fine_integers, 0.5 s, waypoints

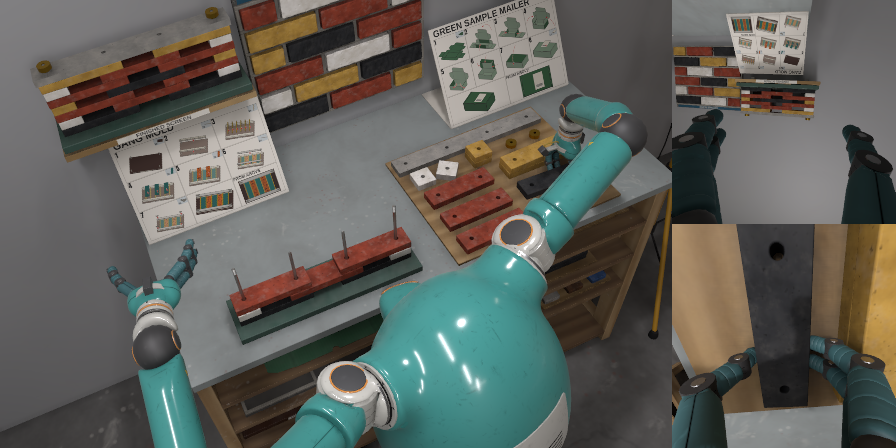R 249 -711 30, 0 0 -100, 94 -35 0, 50, tips 0 -35 145, 12 32 147, -12 32 146. L 434 348 460, 88 -41 -24, 42 91 0, 126, tips 0 75 145, 12 -74 147, -12 -74 147. Base. Camera -426 519 1421, 54 -37 -76, -65 -75 -10
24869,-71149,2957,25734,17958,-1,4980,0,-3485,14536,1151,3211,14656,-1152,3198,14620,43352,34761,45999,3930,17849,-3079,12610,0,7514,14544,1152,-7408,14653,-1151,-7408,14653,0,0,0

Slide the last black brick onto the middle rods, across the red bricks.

25818,-68420,12265,25732,17946,4,3480,0,115,13136,1151,211,13656,-1152,298,13720,43338,34791,46003,3928,17847,-3079,12610,0,7515,14544,1152,-7408,14653,-1151,-7408,14653,5,-2,0
